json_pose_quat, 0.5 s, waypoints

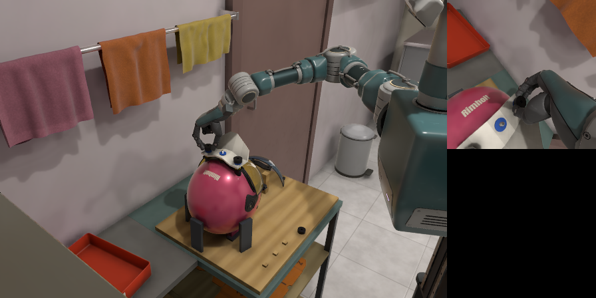R 544 -320 1084, 0 0 -100, 100 -9 0, 18, tips 17 31 124, 23 63 125, 6 66 125, -10 40 60, -21 40 54. Base. Camera 308 642 1639, 17 -85 -50, -98 -19 0
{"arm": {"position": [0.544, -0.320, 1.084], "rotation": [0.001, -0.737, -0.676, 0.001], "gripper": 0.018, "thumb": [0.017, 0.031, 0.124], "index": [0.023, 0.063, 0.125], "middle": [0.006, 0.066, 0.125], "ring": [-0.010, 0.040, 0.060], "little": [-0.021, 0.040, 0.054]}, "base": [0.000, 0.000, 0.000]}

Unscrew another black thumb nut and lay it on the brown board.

{"arm": {"position": [0.544, -0.322, 1.085], "rotation": [-0.004, -0.428, -0.904, -0.003], "gripper": 0.004, "thumb": [0.015, 0.047, 0.119], "index": [0.022, 0.057, 0.123], "middle": [0.006, 0.057, 0.122], "ring": [-0.010, 0.041, 0.057], "little": [-0.021, 0.041, 0.051]}}
